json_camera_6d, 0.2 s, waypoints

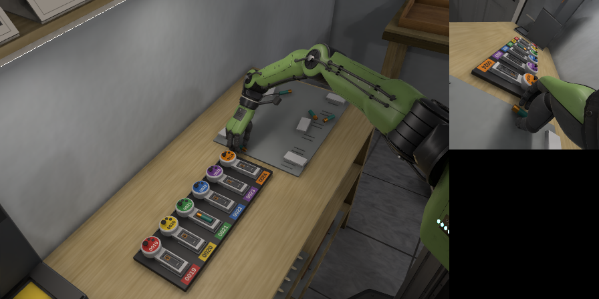R 55 -13 1296, 4 73 68, -66 53 -53, 25, tips 15 27 124, 24 67 126, 7 67 125, -10 40 66. Base. Camera 918, -5 -72 -70
{"arm": {"position": [0.055, -0.013, 1.296], "rotation": [0.748, 0.435, -0.502, -0.663, 0.530, -0.529], "gripper": 0.025, "thumb": [0.015, 0.027, 0.124], "index": [0.024, 0.067, 0.126], "middle": [0.007, 0.067, 0.125], "ring": [-0.010, 0.040, 0.066]}, "base": [0.000, 0.000, 0.000]}

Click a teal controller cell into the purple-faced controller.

{"arm": {"position": [0.055, -0.012, 1.297], "rotation": [0.749, 0.430, -0.503, -0.661, 0.528, -0.533], "gripper": 0.016, "thumb": [0.015, 0.031, 0.124], "index": [0.024, 0.061, 0.126], "middle": [0.007, 0.063, 0.125], "ring": [-0.010, 0.040, 0.066]}, "base": [0.000, 0.000, 0.000]}
